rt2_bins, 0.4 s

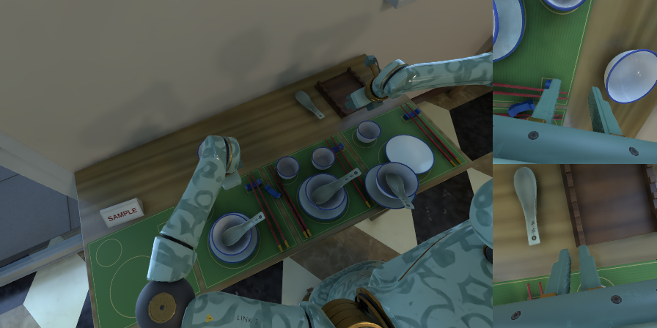R 649 -156 98, 44 2 -90, 4 -100 0, 13. L 585 312 115, 22 -1 -98, 98 -1 22, 38. Base. Camera 267 329 784, 44 -11 -89, -41 -91 -9

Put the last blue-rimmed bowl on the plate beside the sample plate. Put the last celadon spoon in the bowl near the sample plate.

0 170 177 127 130 102 132 226 166 132 116 129 113 128 168 128 128 128
